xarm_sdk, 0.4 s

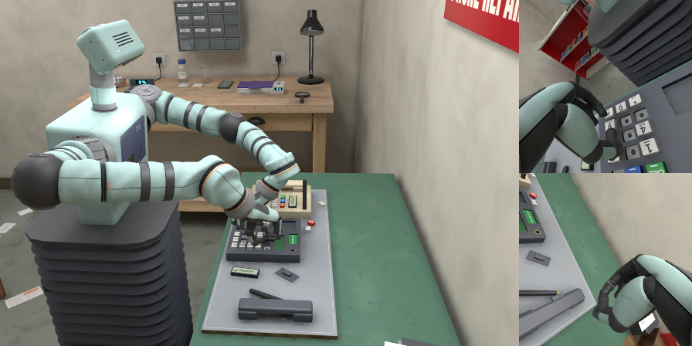R 496 -360 215, 0 0 -100, 91 42 0, 0, tips 14 33 90, 16 42 91, 6 37 57. L 425 -94 80, 1 0 -100, 93 37 1, 11, tips 14 -23 91, 15 -56 92, 6 -36 61. Base. Camera 577 -1141 756, -10 90 -43, 99 10 -3
right.set_servo_cartesian([495.9, -359.6, 214.6, 180.0, -0.1, 114.9])
right.set_gripper_position(0)
right.move_thumb(14.2, 33.3, 89.9)
right.move_index(16.1, 42.4, 91.3)
right.move_middle(5.7, 37.0, 56.9)
left.set_servo_cartesian([424.7, -93.5, 80.4, 179.6, 0.1, 111.9])
left.set_gripper_position(113)
left.move_thumb(14.0, -22.8, 90.5)
left.move_index(14.7, -56.0, 91.9)
left.move_middle(5.6, -36.2, 61.5)
base.move(0.0, 0.0, 0.0)

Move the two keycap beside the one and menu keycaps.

right.set_servo_cartesian([495.9, -359.4, 214.7, 180.0, -0.1, 114.9])
right.move_thumb(14.7, 35.1, 88.8)
right.move_index(16.9, 40.7, 89.9)
right.move_middle(5.7, 36.5, 56.2)
left.set_servo_cartesian([450.9, -46.8, 79.9, 179.9, 0.1, 140.5])
left.set_gripper_position(137)
left.move_thumb(14.0, -21.4, 90.7)
left.move_index(14.5, -57.3, 91.9)
left.move_middle(5.6, -36.2, 62.1)
base.move(0.1, 0.1, 0.0)
